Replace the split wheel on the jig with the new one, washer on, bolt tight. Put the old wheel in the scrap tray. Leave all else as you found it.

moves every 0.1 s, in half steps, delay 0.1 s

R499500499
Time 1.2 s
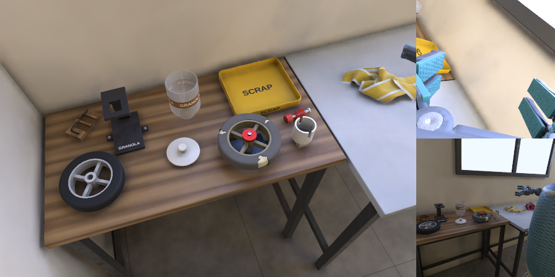C555 R624635425423508563554456571112e730700312

hold
R497498500
R494498500499498499500
R490498499497498500500
R486498500497498500500
R482496502496496499500
R477494501493496499500
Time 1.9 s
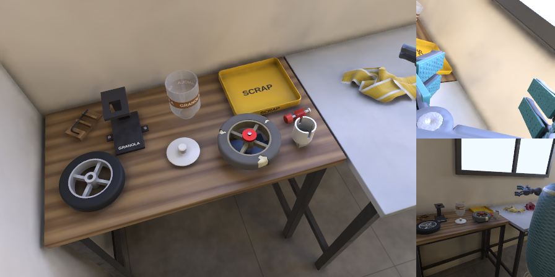C555 R622635425422509562553457573112e730699314

R475494501493494499500
R472496501493494499500
R467494500492494500500
R465494500490494499500
R460494498489492498500
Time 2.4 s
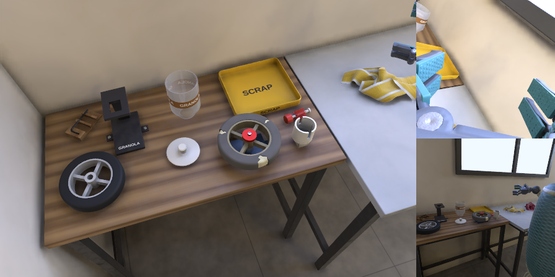C555 R615634426419513557549462578112e731694321

R458496498489492498500
R456496497487492496500
R452496496487492496500
R449494496486492495500
R447496495486492495500
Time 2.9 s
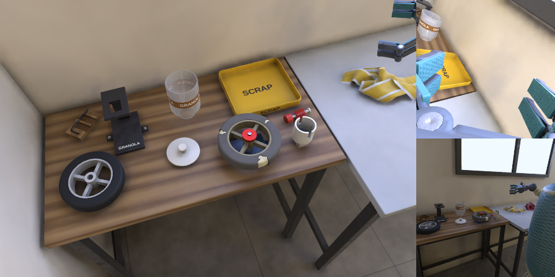C555 R603633425416522549542471586112e730684332

R446498493483492495500
R445498492481492493500
R442498489483492492500
R442500486483492492500
R442502486481492491500
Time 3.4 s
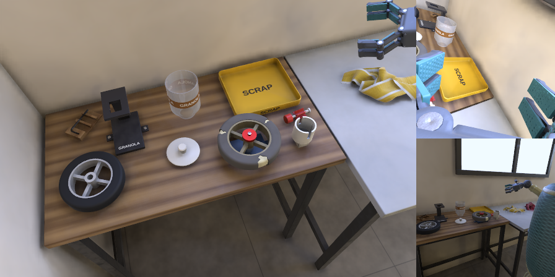C555 R589633424414534538534483592112e728670346

R440504485481492488500
R439504483481494488500
R439504481481496488500
R438506478481496488500
R440508476481496485500
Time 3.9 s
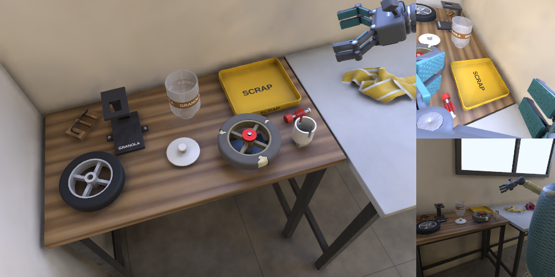C555 R572634419417549526528497596112e721654361

R441510475481496485500
R443510473483498484500
R443512473481500482500
R444512472482500481500
R445514471484500482500
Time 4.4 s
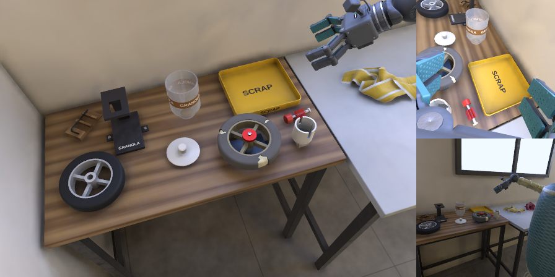C555 R557637413425564514526510596112e710637374

R450514469484502482500
R452516469485502481500
R454516467487504479500
R454516467487504479500
R458518469487504479500e440432526
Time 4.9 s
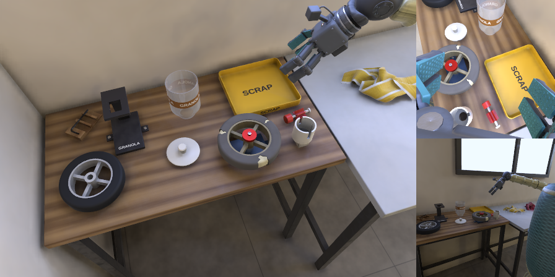C555 R543641405438578505531519593112e695620385

R461518469489506479500e440436523
R462516467491506480500
R464518469491506480500
R466518468492508479500
R468516470494508480500
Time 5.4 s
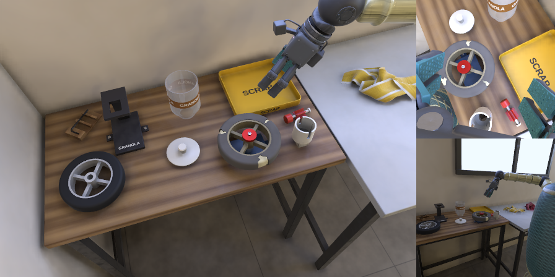C555 R532647397454589499540522589112e678604391

R471516470494506480500
R474516470495506482500
R477518472498508482500
R478516474498508482500e442456503
R478514474497508483500e445458500
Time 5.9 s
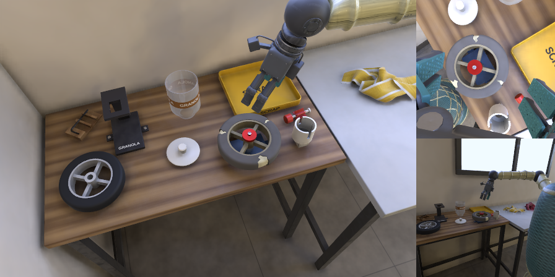C555 R525651389471596498551517584112e661592394

R481512474498506484500e448464500
R484514476500506486500e450470500
R484512479500506486500
R487512479500506486500
R488510481500506489500
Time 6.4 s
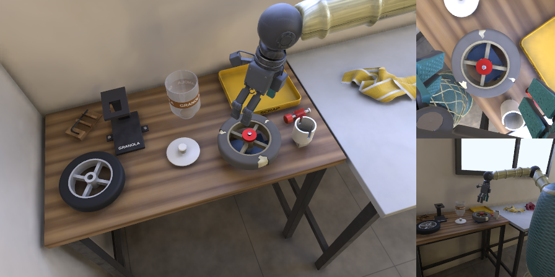C555 R520655383485599498558511580112e647582395

R488508483501506490500
R490508485501506490500
R491508486501504490500
R493506487501504493500
R495504490501504496500
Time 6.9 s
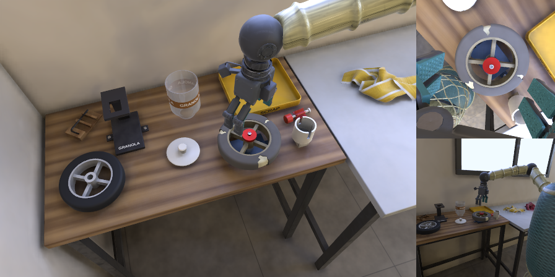C555 R517658378496600499563504577112e636577394

R497504492501502496500
R496504493501502496500
R494502495
hold
hold
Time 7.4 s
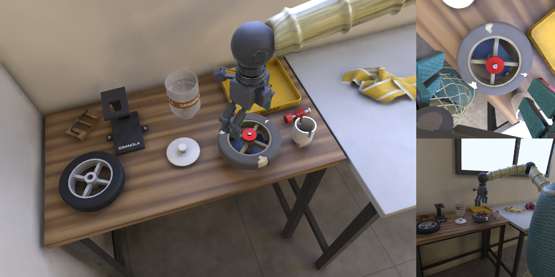C555 R516659377499600500566500576112e632575393

R501500499499510499497
R500502497500524497489
R499504499501544499500
R499506499500562500491
R501508499499572499500
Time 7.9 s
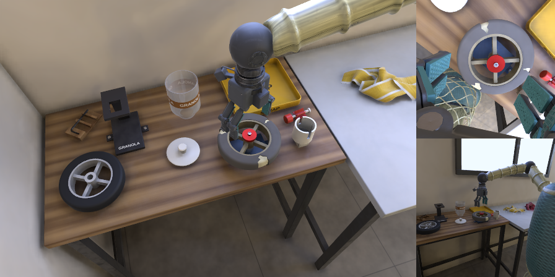C555 R516660376500600500579500562101e631573392

R501510499499574499490
R499508499500576500500
R499508499501576499491
R500506500501576499500
R499508499500574500494
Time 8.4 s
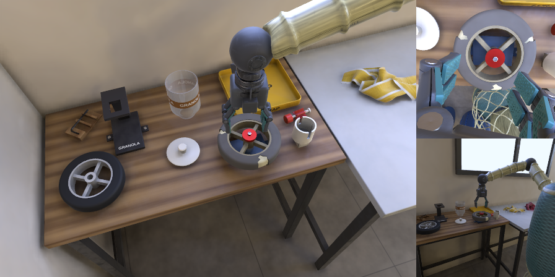C555 R516662376500600500600500496074e629566388

R501506499500566500500
R501506499499554499500
R499504499499538499500
R497502500500522500500e497496497
R500500500500510500500
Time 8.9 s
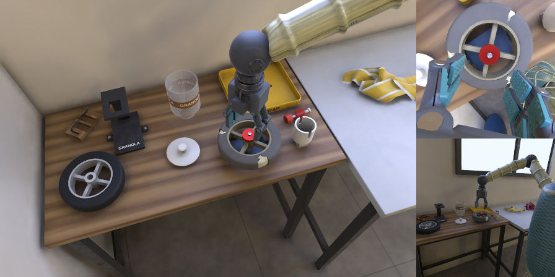C555 R516664376501600499582499443068e626560385

R501500499500504500497
hold
hold
hold
hold
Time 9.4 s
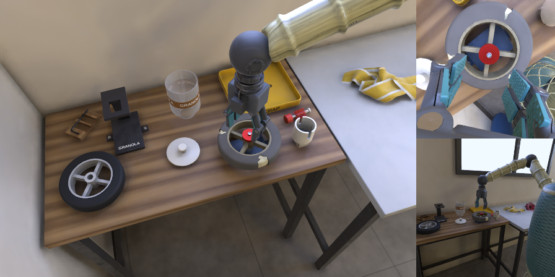C555 R516664376501600500579499439065e626560385

R501508501500502500489
R504520504500506500464
R506536508500510500500
R507544510501512499483
R504540507500510500500
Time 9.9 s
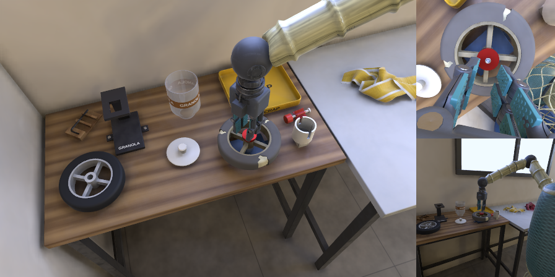C555 R517670377501600499576499435026e625561385

R503530503500506500500
R501522501
R500516500
R500508500
hold
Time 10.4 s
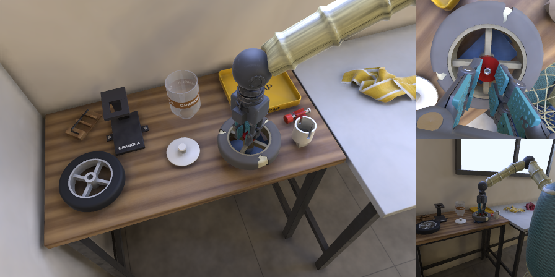C555 R518677378501600500574499432023e623563387

R501500499500502500477
hold
R499498499
hold
hold
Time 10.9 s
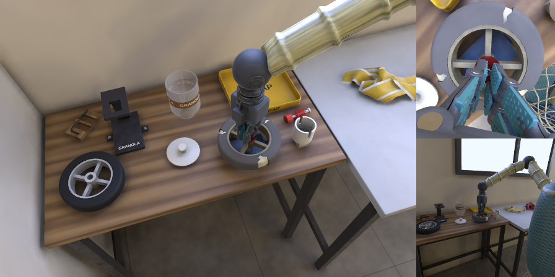C555 R518677379501600500573499432008e623563387

hold
R503498497500474500500
R505498494500446500500
R508498494500422500500
R511498494500404500500e528542523
R513498495499394501500
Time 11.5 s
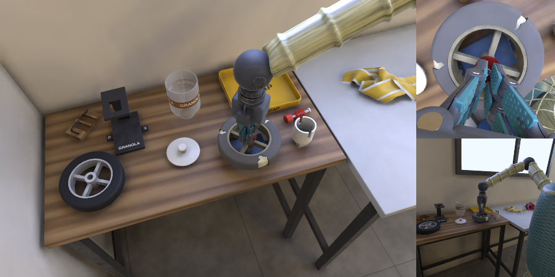C555 R518677378501600500592499462008e625567389

R514498497499392501500
R514498500500394500500
R513498501500396500500
R513498504499396499500
R511498505500396500500
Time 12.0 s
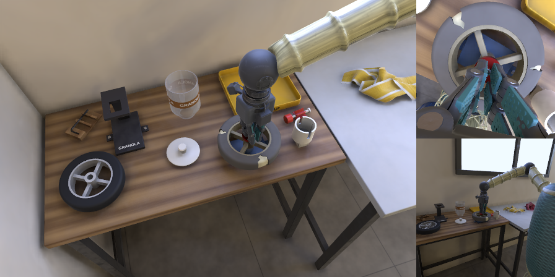C555 R521677378500600500583500556008e632577394

R510498507501398499500
R509498508501398499500
R507498510501396499500
R507498510500398500500
R505498510500398500500
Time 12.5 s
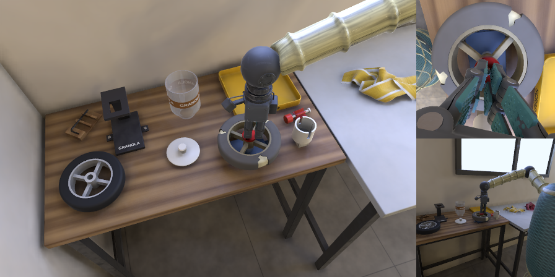C555 R522677380500600500500500600008e636584397

R502498510501398499500e503526511
R499498510501396499500
R499498510503396500500
R497498509501396501500
R496498507500398500500
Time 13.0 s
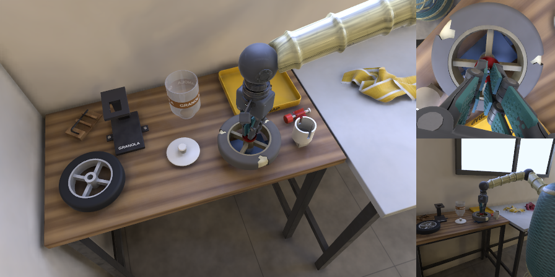C555 R521677382500600500418500557008e636591400

R496498504501398499500
R494498503503398500500
R494498500501396501500
R493500499501396501500
R494500497501400501500e495520506
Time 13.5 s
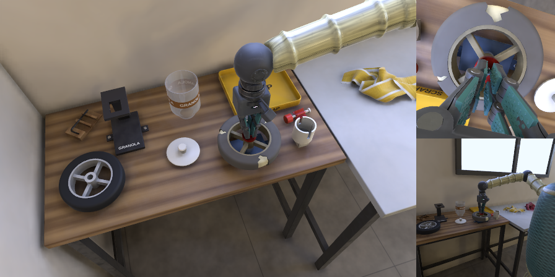C555 R518677383501600500406500465008e634594401

R497500497501416501500
R499500499500438500510
R500500500500466500500
hold
hold
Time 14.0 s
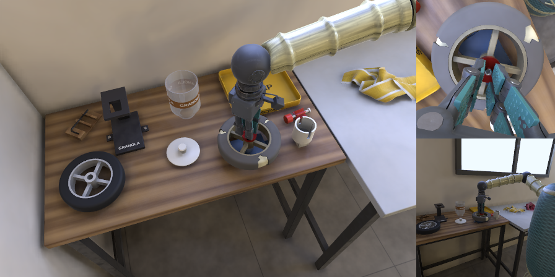C555 R517677382501600500448500415018e633597402

hold
hold
hold
R499498499500504500500
R500498500500524500500
R501500501500550500500
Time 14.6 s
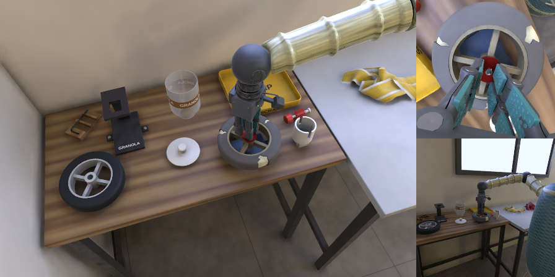C555 R517677382501600500445500416018e633597402

R504500504500574500500
R507500504501592499500
R509498503500600497500e508490497
R509498503499602499500
R510500501500602500500
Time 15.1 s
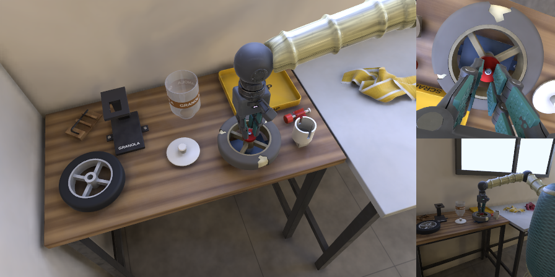C555 R519677383501600500402501480018e634594401

R510500498501602499500
R510498495501600499500
R508498494499600499500
R508498494499602499500e505486494
R505500491500602500500e503486494
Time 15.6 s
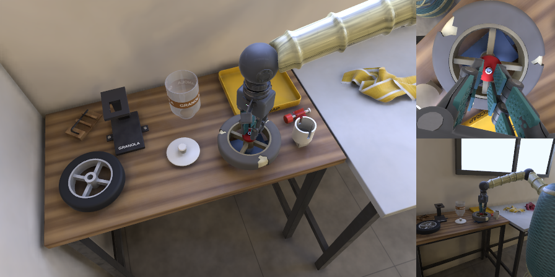C555 R522677383501600500427501569018e636590399

R504500490501602499500e501480493
R502498489501602499500e497478492
R501498487500602500500
R500498489500602500500
R498500490499600499500
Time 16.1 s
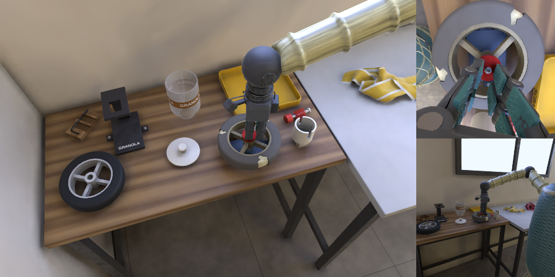C555 R523677380500600500516500599018e636585397

R493498490499602499500
R493500490500602497500
R491498492501602499500e483474489
R491500495500602500500e486476489
R491500497500604500500e481468485
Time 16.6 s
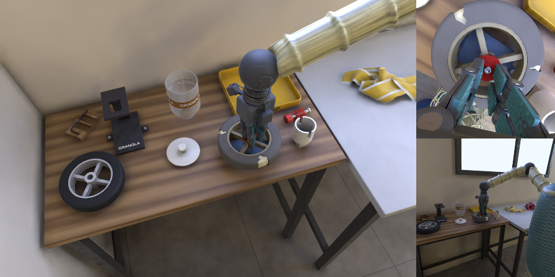C555 R521677378501600500590499543018e632577394

R490498499500604500500e478464482
R487498499501606499500e475464482
R487498502501608499500e475464480
R490500505500606500500e475462477
R493500507500600500500
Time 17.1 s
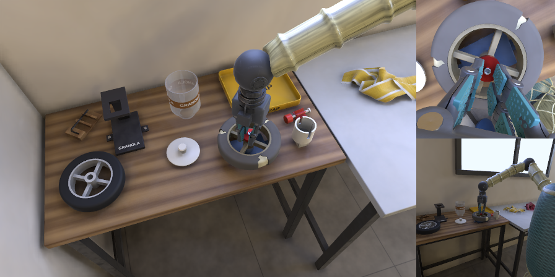C555 R518677378501600500585499447018e625567389

R493498504500584500500
R494500503500562500482
R497498503500534500500
hold
hold
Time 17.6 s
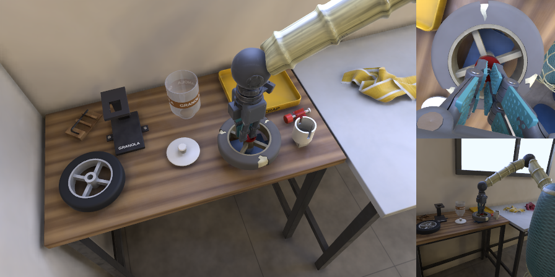C555 R517677379500600500542500409008e621560384

R501498499500492500500
R503498497500472500500
R504498496500446500500
R507498493500418500500
R510498493500398500500
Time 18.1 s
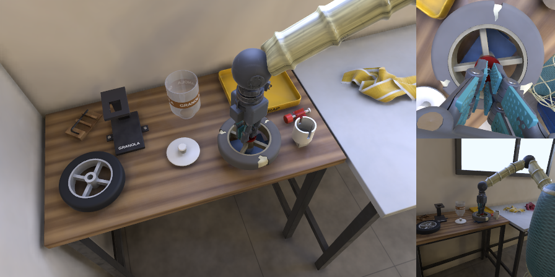C555 R517677379500600500567500426008e622562386

R511498494500394500500
R513498495500394500500
R513498498500396500500e528544523
R513498498500396500500
R513498501500396500500
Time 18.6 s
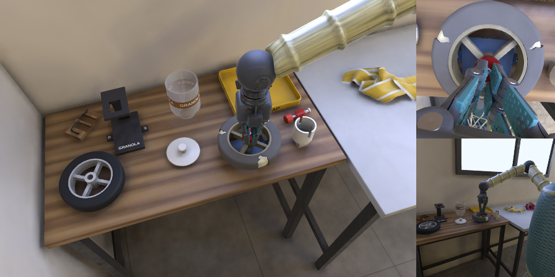C555 R520677378500600500599500515008e629572392

R513498504500394500500
R511498505500396500500
R510498507500398500500
R509498508500400500500
R506498508501400499500
